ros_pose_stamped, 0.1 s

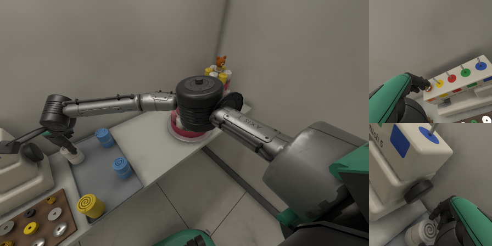R 539 206 86, -1 0 -100, 75 66 -1, 30, tips 15 16 124, 15 79 126, 6 43 73, -10 41 65, -21 39 59. L 352 418 339, 1 0 -100, -86 -51 -1, 96, tips 15 12 123, 21 -106 124, 4 -106 125, -13 -107 122, -28 -104 102. Base. Head -24 39. Camera 134 -35 512, 62 -32 -72, -40 -91 5
right_pose: {position: {x: 0.5388, y: 0.2063, z: 0.0856}, orientation: {x: -0.413, y: -0.911, z: 0.003, w: 0.005}}
right_gripper: {position: 0.0303}
right_thumb: {thumb_x: 0.0151, thumb_y: 0.0156, thumb_z: 0.1242}
right_index: {index_x: 0.0151, index_y: 0.0785, index_z: 0.1257}
right_middle: {middle_x: 0.0060, middle_y: 0.0434, middle_z: 0.0728}
right_ring: {ring_x: -0.0098, ring_y: 0.0405, ring_z: 0.0651}
right_little: {little_x: -0.0211, little_y: 0.0392, little_z: 0.0588}
left_pose: {position: {x: 0.3524, y: 0.4179, z: 0.3392}, orientation: {x: -0.870, y: 0.494, z: -0.006, w: 0.001}}
left_gripper: {position: 0.0960}
left_thumb: {thumb_x: 0.0151, thumb_y: 0.0120, thumb_z: 0.1231}
left_index: {index_x: 0.0211, index_y: -0.1057, index_z: 0.1242}
left_middle: {middle_x: 0.0040, middle_y: -0.1062, middle_z: 0.1253}
left_ring: {ring_x: -0.0125, ring_y: -0.1069, ring_z: 0.1216}
left_little: {little_x: -0.0281, little_y: -0.1044, little_z: 0.1022}
base: {forward: 0.0000, left: 0.0000, turn_left: 0.000}
head: {pan: -0.417, tilt: 0.681}

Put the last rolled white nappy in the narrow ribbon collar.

right_pose: {position: {x: 0.5395, y: 0.2063, z: 0.0845}, orientation: {x: -0.413, y: -0.911, z: 0.002, w: 0.004}}
right_gripper: {position: 0.0248}
right_thumb: {thumb_x: 0.0151, thumb_y: 0.0195, thumb_z: 0.1242}
right_index: {index_x: 0.0151, index_y: 0.0729, index_z: 0.1257}
right_middle: {middle_x: 0.0061, middle_y: 0.0438, middle_z: 0.0743}
right_ring: {ring_x: -0.0096, ring_y: 0.0408, ring_z: 0.0657}
right_little: {little_x: -0.0208, little_y: 0.0391, little_z: 0.0603}
left_pose: {position: {x: 0.3524, y: 0.4177, z: 0.3397}, orientation: {x: -0.870, y: 0.494, z: -0.006, w: 0.001}}
